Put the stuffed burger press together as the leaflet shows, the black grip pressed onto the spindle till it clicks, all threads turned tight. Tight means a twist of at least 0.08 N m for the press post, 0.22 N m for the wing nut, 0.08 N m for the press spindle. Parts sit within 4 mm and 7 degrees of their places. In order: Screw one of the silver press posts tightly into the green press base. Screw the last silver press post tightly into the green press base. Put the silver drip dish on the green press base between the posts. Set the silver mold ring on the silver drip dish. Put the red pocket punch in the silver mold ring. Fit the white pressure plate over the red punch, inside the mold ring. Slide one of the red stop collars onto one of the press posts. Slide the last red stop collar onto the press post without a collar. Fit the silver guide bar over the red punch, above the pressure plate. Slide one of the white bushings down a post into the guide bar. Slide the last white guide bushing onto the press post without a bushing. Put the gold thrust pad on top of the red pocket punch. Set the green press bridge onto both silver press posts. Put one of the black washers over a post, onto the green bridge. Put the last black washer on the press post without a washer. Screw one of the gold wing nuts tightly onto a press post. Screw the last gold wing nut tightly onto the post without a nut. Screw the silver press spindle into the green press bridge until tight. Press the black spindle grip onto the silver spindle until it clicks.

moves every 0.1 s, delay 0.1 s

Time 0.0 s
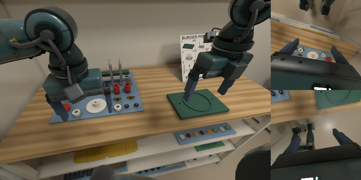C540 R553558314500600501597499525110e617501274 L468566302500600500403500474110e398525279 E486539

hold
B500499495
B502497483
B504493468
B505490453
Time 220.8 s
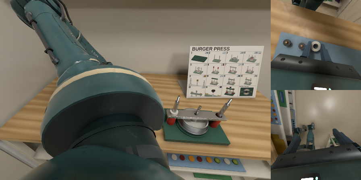C540 R590558182501600500531499405110e554501116 L464613342498583444400501505031e442507336 E572539

L501482500
L500484499
L500490499
L500495500
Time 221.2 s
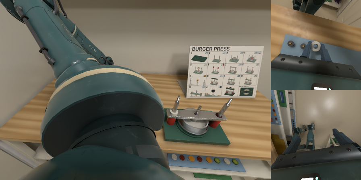C540 R590558182501600500531499405110e554501116 L464606342498583444400501505031e441503332 E572539

hold
hold
hold
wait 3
L500487500
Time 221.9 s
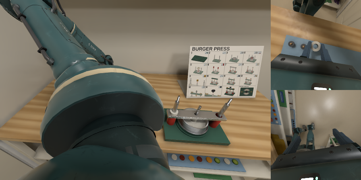C540 R590558182501600500531499405110e554501116 L464605342498583444400501505031e441502331 E572539

L501473500
L503460499500499500500
L509453498500498500500e494483475
L521455497500496500500e486496478
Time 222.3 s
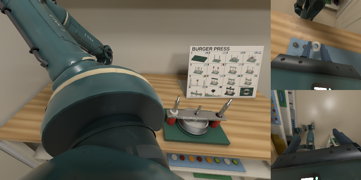C540 R590558182501600500531499405110e554501116 L465591342498583444400501504031e440497325 E572539

L533461496499494500500e481510486
L542469495499492500500e488513498
L549477493499491499500e495512507
L553484492499491499500e501512515
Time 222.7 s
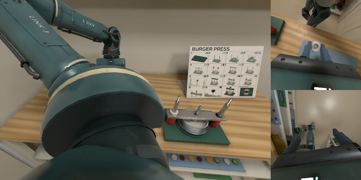C540 R590558182501600500531499405110e554501116 L480576340503583444400500494031e434498319 E572539

L554488492500490500500e508508519
L555490492500490499500e514503520
L555491492499490499500
L555491492499490499500
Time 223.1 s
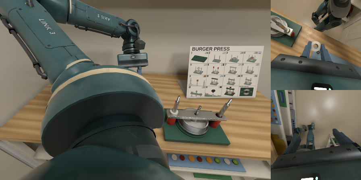C540 R590558182501600500531499405110e554501116 L503570337511583445402500481031e438500326 E572539

L555491493500490499500
L555491493500489499500e525502523
L555491493500489499500e527501522
L555491493500490499500e529504523
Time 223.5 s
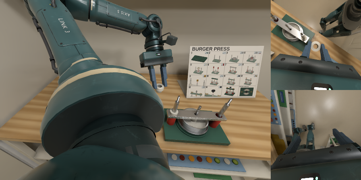C540 R590558182501600500531499405110e554501116 L527566334519583447406500466031e447502337 E572539

L555491493500490499500e532505522
L555491493499490499500e535502519
L555491493499489499500e538498514
L555491494500489499500e540492509
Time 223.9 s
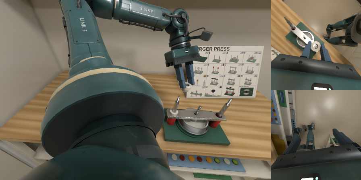C540 R590558182501600500531499405110e554501116 L551562330525583450411499454031e462502346 E572539

L554492494500490499500e542486503
L554494494500490499500e545484498
L555498494500489499500e546485494
L552506494500490499500
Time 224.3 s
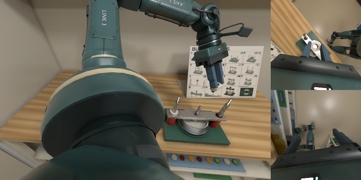C540 R590558182501600500531499405110e554501116 L575559327532583455419499441031e481497348 E572539

L545514495500492499500
L529518497500494498500
L513516500
L503509501
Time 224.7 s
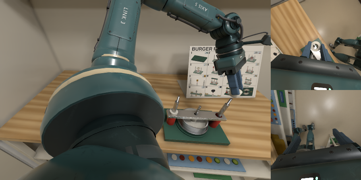C540 R590558182501600500531499405110e554501116 L590565325537583458425500434031e498494346 E572539

hold
hold
hold
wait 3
L501506500
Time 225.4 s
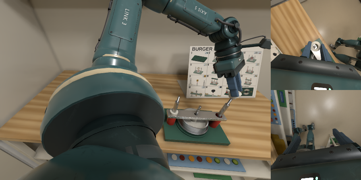C540 R590558182501600500531499405110e554501116 L591566325538583458426501433031e499495346 E572539

L501512500
L500514500
L500513500
L500513500
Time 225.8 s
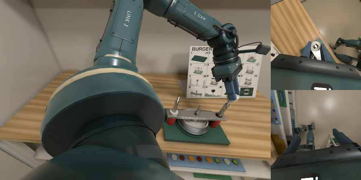C540 R590558182501600500531499405110e554501116 L591571325538583458426500433031e500497347 E572539

L500513500
L500509500
L500505500
L499503499
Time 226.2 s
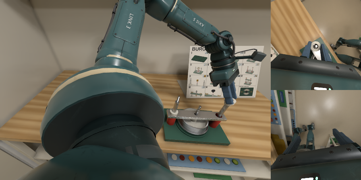C540 R590558182501600500531499405110e554501116 L591575325538583458426501433031e502499348 E572539

L500504500
hold
L500502500
hold
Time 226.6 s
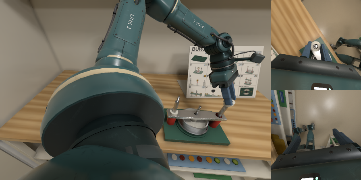C540 R590558182501600500531499405110e554501116 L591577325538583458426500433031e502499348 E572539

hold
hold
L500507501
L499514502
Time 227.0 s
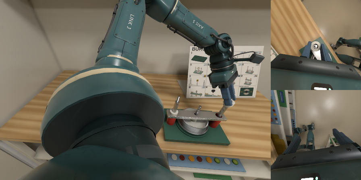C540 R590558182501600500531499405110e554501116 L591577325538583458426501433031e502499348 E572539

L499518502
L499519502
L499519501
L499518501
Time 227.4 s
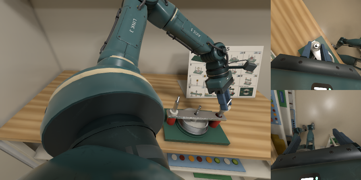C540 R590558182501600500531499405110e554501116 L591585325538582458426500433031e504503350 E572539

L499519501500500501500
L499517502
L499512502
L499507502
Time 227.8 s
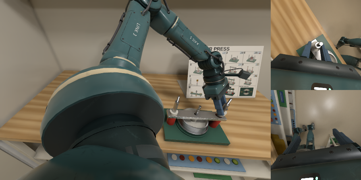C540 R590558182501600500531499405110e554501116 L591592325538582458426500433031e506506352 E572539

L499504502
L499503502
hold
hold
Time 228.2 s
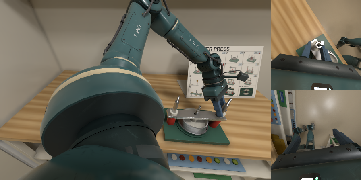C540 R590558182501600500531499405110e554501116 L591593325538582457425500433031e507508352 E572539

L499501502
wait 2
L499502501
L500504500
L500504500
L500503501
